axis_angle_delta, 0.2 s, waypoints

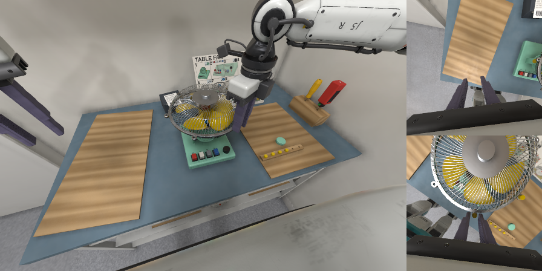R 404 -212 228, 0 0 -100, 50 -87 0, 23. L 421 260 314, 0 0 -100, 35 -94 0, 39. Base. Head -15 50. Camera 145 -21 534, 62 -17 -76, -27 -96 0

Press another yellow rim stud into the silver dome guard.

right position: 0.0 0.0 0.0
left position: 0.0 0.0 0.0
base: 0.0 0.0 0.0
head: 0.1 0.0
